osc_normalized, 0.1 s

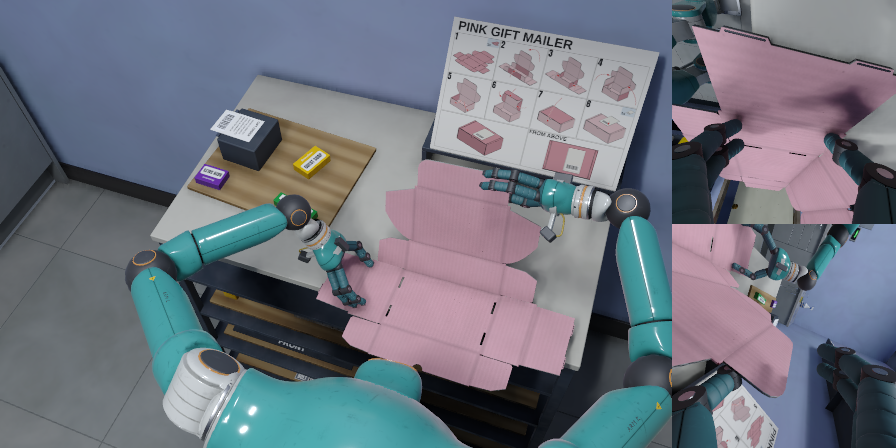R 588 -62 1116, 8 97 -21, -41 23 88, 73, tips 0 -46 146, 12 44 147, -12 44 147. L 452 169 872, 1 -58 -81, 99 11 -6, 89, tips 0 53 146, 12 -53 147, -12 -52 147. Base. Camera -259 -159 2129, 53 28 -80, 37 -93 -8

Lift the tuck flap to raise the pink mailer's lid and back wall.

[-0.137, -0.001, 0.013, -0.022, 0.009, 0.038, -0.13, 0.000, 0.000, 0.000, 0.000, 0.000, 0.000, 0.000, 0.000, 0.000, 0.000, 0.000, 0.000, 0.000, 0.000, 0.000, -0.38, 0.000, 0.000, 0.000, 0.000, 0.008, -0.006, 0.000, 0.000, 0.000, 0.000, 0.000, 0.000]
